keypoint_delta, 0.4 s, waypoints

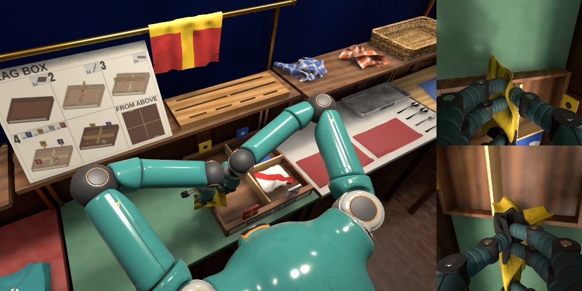R 28 814 605, -21 92 34, 43 40 -81, 0, tips 0 -9 146, 12 8 146, -12 7 147. L -49 813 566, -18 91 38, -43 -41 80, 0, tips 0 8 145, 12 -11 146, -12 -8 147. Base. Camera 1795, 1 71 70, 100 -2 0

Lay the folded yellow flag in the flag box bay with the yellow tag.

R499501501502500500502499500t500509495i500494498m500493497 L500500501t500492497i500505498m500507497 B504442501
